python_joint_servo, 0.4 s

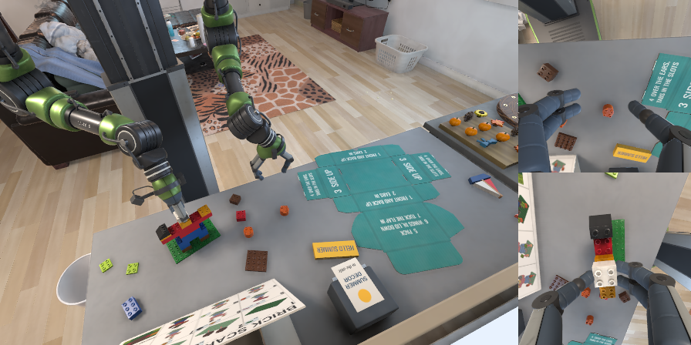R joints -35 -26 111 -25 -52 -139, 319 -101 172, -1 0 -100, -100 -5 1, 26, tips 0 -21 144, 12 22 146, -12 22 146. L joints -19 -23 100 -41 -79 -82, 305 219 122, 0 0 -100, 34 94 0, 64, tips 0 42 140, 12 -40 141, -12 -40 141. Torso joints 838. Base. Camera 783 -97 735, -60 33 -73, 54 84 -6
right.servo_j([-0.604, -0.456, 1.932, -0.438, -0.911, -2.423])
right.gripper.move(0.026)
right.move_thumb(0.000, -0.021, 0.144)
right.move_index(0.012, 0.022, 0.146)
right.move_middle(-0.012, 0.022, 0.146)
left.servo_j([-0.328, -0.403, 1.746, -0.712, -1.386, -1.436])
left.gripper.move(0.064)
left.move_thumb(0.000, 0.042, 0.140)
left.move_index(0.012, -0.040, 0.141)
left.move_middle(-0.012, -0.040, 0.141)
torso.move(0.838)
base.move(0.000, 0.000, 0.000)

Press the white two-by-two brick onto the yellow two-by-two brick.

right.servo_j([-0.605, -0.456, 1.927, -0.444, -0.907, -2.417])
right.gripper.move(0.011)
right.move_thumb(0.000, -0.004, 0.138)
right.move_index(0.012, 0.006, 0.141)
right.move_middle(-0.012, 0.007, 0.141)
left.gripper.move(0.075)
left.move_thumb(0.000, 0.051, 0.144)
left.move_index(0.012, -0.050, 0.145)
left.move_middle(-0.012, -0.049, 0.145)
